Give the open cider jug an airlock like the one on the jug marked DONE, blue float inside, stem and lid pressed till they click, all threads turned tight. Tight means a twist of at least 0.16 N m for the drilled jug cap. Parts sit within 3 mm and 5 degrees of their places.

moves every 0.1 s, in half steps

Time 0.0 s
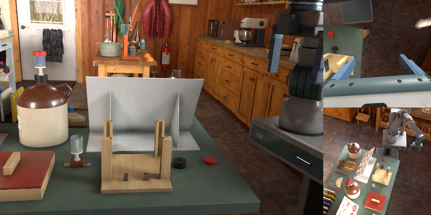C517 R571529413500600499538499407110e614455489

hold
B498500496
B492500486
B485500471
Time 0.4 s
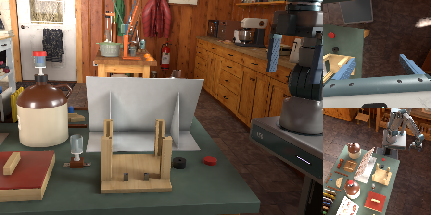C517 R570529415500600499536499407110e615455489

R501498503 B477501456
B470502444
R499500502 B464502434
R501500503 B460503429
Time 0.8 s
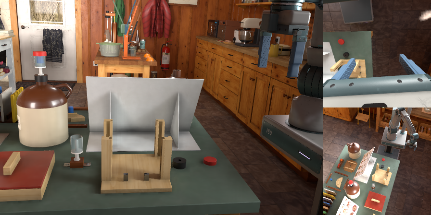C517 R568529432500600499520499402110e623455497

B458503424
B457503421
B457503423
B459503425
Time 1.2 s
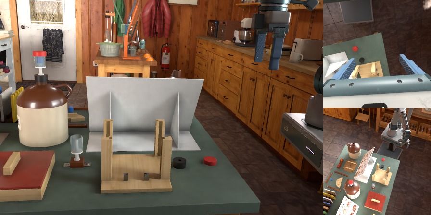C517 R569529452500600499501499400110e637455505

B463503432
B468502442
B474501454
B481501467
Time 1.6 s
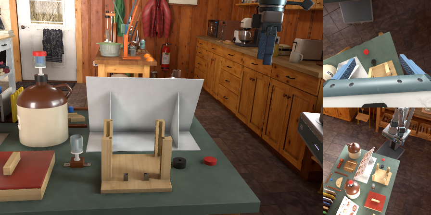C517 R574529470499600499482499402110e649455510

R498500499 B489501480
R498500499 B497501491
R499500497 B504500490
B512500477
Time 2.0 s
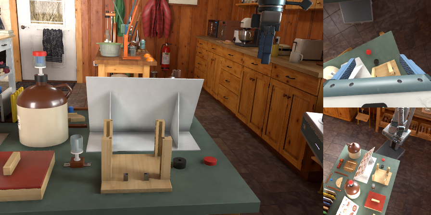C517 R573529473499600499479499402110e651455511

B519500460
R495502504 B525499447
B529499435
B533498427
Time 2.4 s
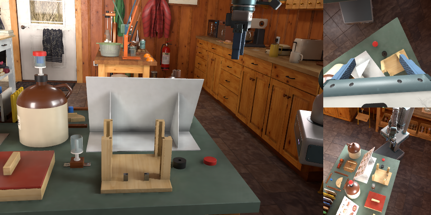C517 R558529493499600500465499407110e642455517

R501500503 B537497421
B539497416
B539497417
B538497420
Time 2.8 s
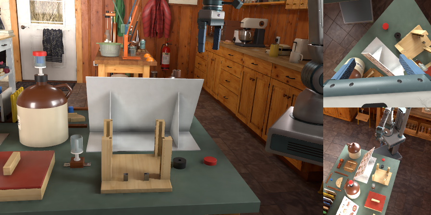C517 R541529528499600500444499417110e629455531

R500498500 B536497424
B533497431
B528498442
B522498455
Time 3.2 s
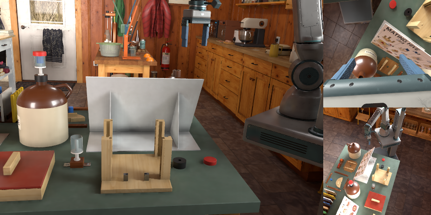C517 R534529558499600500430499429110e620455546

R502500496 B516499469
B509499482
R502500496 B504499497
R502498496 B503499509
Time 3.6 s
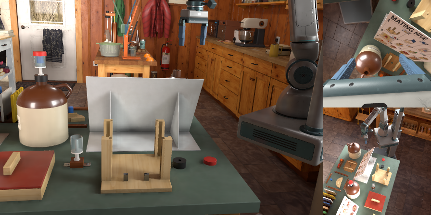C517 R533529565499600500427499432110e618455551

B507499520
B512500531
R498500499 B517500541
R499500497 B521500551
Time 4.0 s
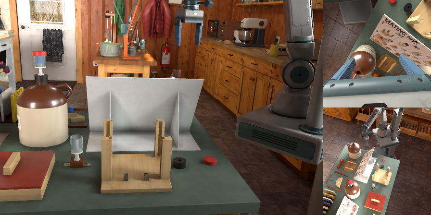C517 R527529558499600500433499426110e614455552

B525501559
B528501569
B531502576
R501500498 B533502581
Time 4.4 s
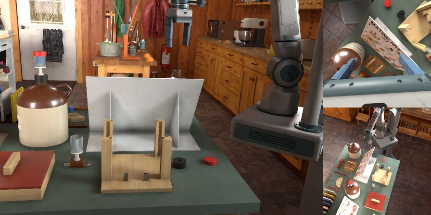C517 R516529543499600500448499415110e604455553

B534503586
B535503588
B536503590
B537503588
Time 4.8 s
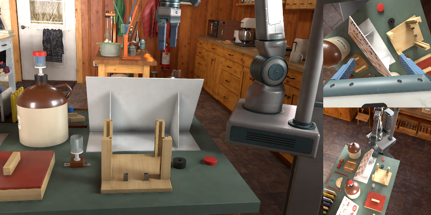C517 R508529524499600499467499406110e590455552

B536503588
B535503585
B533503580
R500500500 B531503573
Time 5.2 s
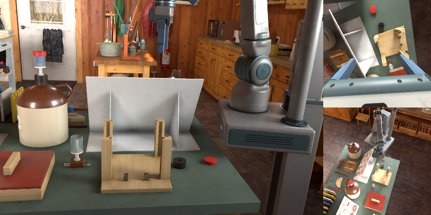C517 R503529498499600499493499400110e577455548

B528502566
B525502557
B521502549
R499500502 B517501540
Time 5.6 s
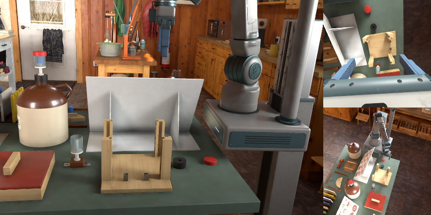C517 R504529482500600499509499400110e568455542

B512501528
B508501517
B504501508
R499500502
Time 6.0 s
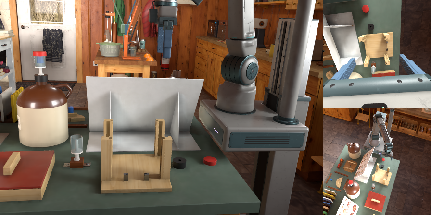C517 R504529478500600499513499401110e565455540

hold
hold
hold
R515516510500500500460 B500500500
